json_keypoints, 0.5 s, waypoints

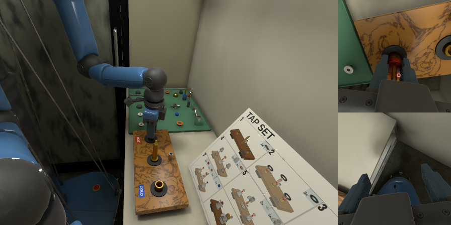R 344 -463 132, 18 -16 -97, -68 -73 0, 94. L 426 -7 77, 0 0 -100, -19 -98 0, 25. Base. Camera 433 -507 511, 8 83 -56, 99 -2 11
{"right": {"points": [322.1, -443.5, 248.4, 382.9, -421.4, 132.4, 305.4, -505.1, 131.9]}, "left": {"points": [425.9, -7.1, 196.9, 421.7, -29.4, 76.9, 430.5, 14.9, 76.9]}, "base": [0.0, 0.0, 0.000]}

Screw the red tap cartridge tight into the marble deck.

{"right": {"points": [322.1, -443.9, 248.7, 382.3, -420.8, 132.6, 306.0, -505.5, 132.1]}, "left": {"points": [425.4, -7.7, 196.4, 410.0, -12.2, 76.4, 440.6, -2.2, 76.5]}, "base": [0.1, -0.1, -0.001]}
